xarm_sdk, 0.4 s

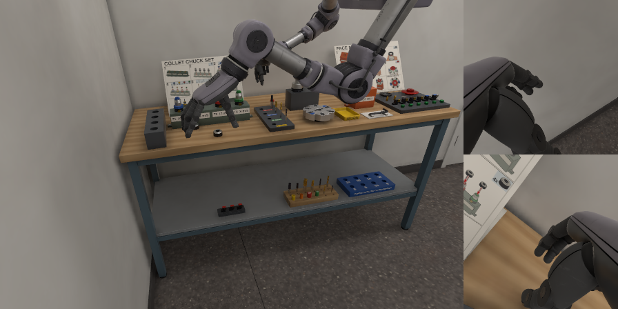R 229 -552 964, -7 2 -100, -1 -100 -2, 47, tips 15 16 124, 23 78 125, 5 78 125, -11 40 66, -27 38 59. L 569 255 1085, 0 0 -100, -100 0 0, 96, tips 15 12 123, 26 -105 124, 5 -106 125, -16 -106 122, -40 -102 103. Base. Camera 612 882 1357, -12 -86 -49, -98 17 -5
right.set_servo_cartesian([228.7, -552.3, 964.0, -178.9, 3.7, -0.4])
right.set_gripper_position(417)
right.move_thumb(15.4, 15.9, 124.5)
right.move_index(23.3, 78.0, 125.0)
right.move_middle(5.0, 77.9, 125.4)
right.move_ring(-11.3, 39.9, 65.5)
right.move_little(-27.1, 38.0, 59.2)
left.set_servo_cartesian([568.9, 254.9, 1085.4, 180.0, -0.1, -90.1])
left.set_gripper_position(850)
left.move_thumb(15.0, 12.0, 123.1)
left.move_index(25.9, -105.4, 124.4)
left.move_middle(5.0, -106.2, 125.3)
left.move_ring(-16.1, -106.3, 121.7)
left.move_little(-39.7, -102.0, 103.2)
base.move(0.0, 0.0, 0.0)

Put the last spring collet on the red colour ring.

right.set_servo_cartesian([166.7, -555.3, 905.8, -180.1, 0.0, -12.6])
right.set_gripper_position(418)
right.move_thumb(15.4, 15.7, 124.5)
right.move_index(23.0, 78.2, 125.0)
right.move_middle(5.0, 77.3, 125.4)
right.move_ring(-11.4, 39.9, 65.6)
right.move_little(-27.4, 37.9, 59.3)
left.set_servo_cartesian([568.8, 254.9, 1085.4, 180.0, 0.0, -90.1])
base.move(0.0, -0.2, 0.0)
